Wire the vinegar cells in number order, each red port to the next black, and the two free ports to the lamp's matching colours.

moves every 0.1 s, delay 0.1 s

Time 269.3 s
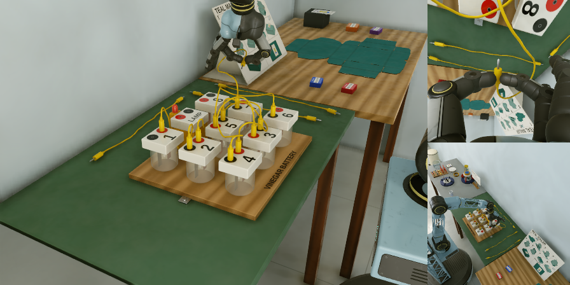C529 R520598550511590541406496534005t500484658i530595676m500512660r470595677e598490462

R483543504506513496500
R493536501
R501520499
hold
R500501500
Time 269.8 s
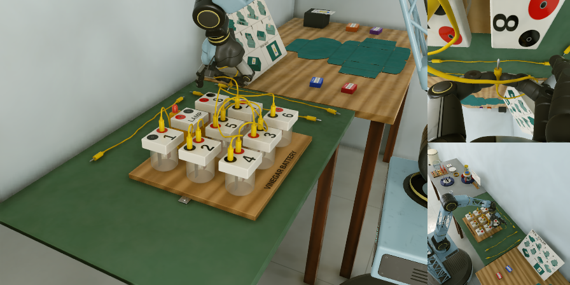C529 R515615551521587545412497547005t500484658i530595676m500512660r470595677e584495467

R500499500
hold
hold
R500506500
R499514499
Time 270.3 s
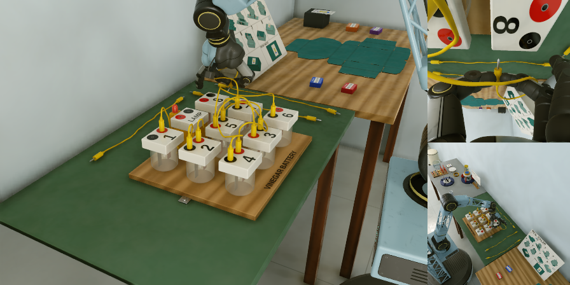C529 R515616551521587545412497547005t500484658i530595676m500512660r470595677e584496467

R498515497
R497508495
R497500493
R497494493
R496491492
